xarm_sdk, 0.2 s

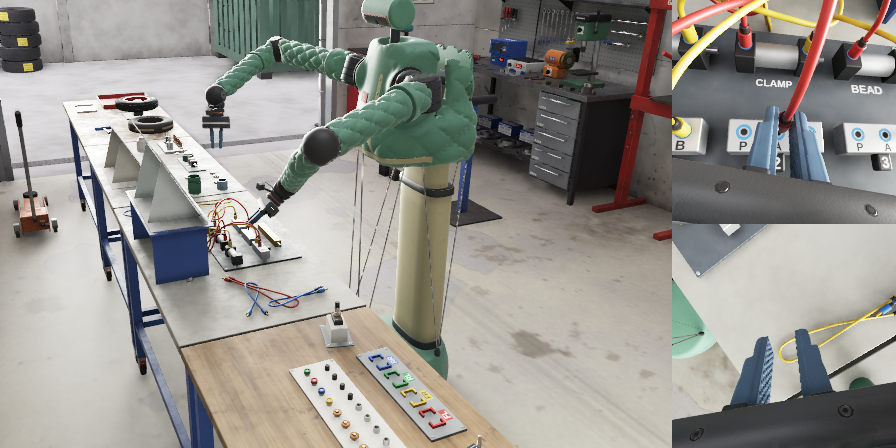R 656 -410 1093, 12 31 -94, 93 -36 0, 21. L 659 3 902, 72 -12 -68, -17 -99 0, 11. Base. Camera 1396 2229 1866, -41 -83 -38, -90 43 2
right.set_servo_cartesian([656.3, -409.8, 1093.0, -179.8, -19.1, 68.8])
right.set_gripper_position(164)
left.set_servo_cartesian([659.4, 2.7, 902.0, -180.0, -46.9, -9.9])
left.set_gripper_position(88)
base.move(0.0, 0.0, 0.0)

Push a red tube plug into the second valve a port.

right.set_servo_cartesian([656.4, -409.7, 1093.0, -179.8, -19.1, 68.8])
left.set_servo_cartesian([659.3, 2.7, 902.1, -180.0, -46.9, -9.9])
left.set_gripper_position(0)
